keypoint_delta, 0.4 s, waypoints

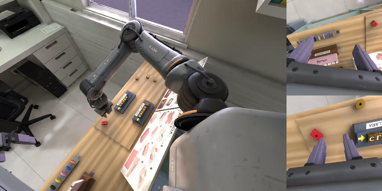R -234 704 275, -7 100 5, 53 -1 84, 42. L -470 467 39, 1 100 6, 83 -4 56, 94. Base. Head -81 60. Camera 797, 0 87 50, 100 0 0

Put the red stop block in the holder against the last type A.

R459520463545501477486502496 L500500500 B500500500
